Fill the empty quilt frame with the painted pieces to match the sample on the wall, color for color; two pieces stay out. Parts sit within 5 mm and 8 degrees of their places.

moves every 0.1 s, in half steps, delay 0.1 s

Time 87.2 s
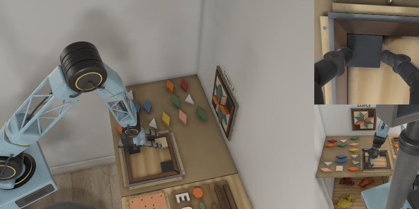C550 R456834471495597523598500520041t500467676i530624657m500531678r470623658e436658422

hold
hold
Rr500503497
R500494500
R500482500
R498472503
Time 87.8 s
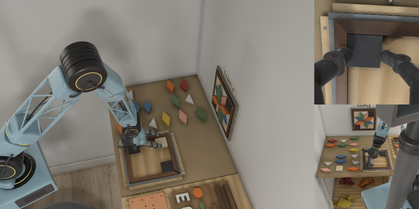C550 R456834471495597523598500520041t500467676i530624657m500531678r470622659e436657422

R496466512498500499500
R490472530496500499500
R484484553491500498500e461486570
R480496567488500499500e462496586
R478500571487500498500e461500590
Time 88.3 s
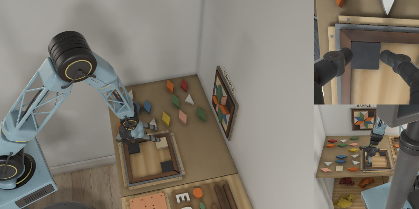C550 R454827477496598521598500520041t500467676i530624657m500531678r470622659e428652430

R478500571488500496500e461502588
R478498573488500496500e457504585
R475500578487500498500e456508584
R475500585485498497500e457512582
R473500592484498495500e459518579
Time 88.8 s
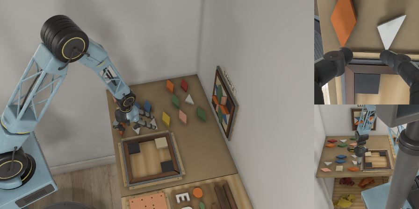C550 R448827496498599510598500520041t500467676i530624657m500531678r470622659e418653452

R472500596484500495500e460522578
R471500600484500495500e455526581
R470498599484500495500
R471500593484500495500
R475500581488500496500
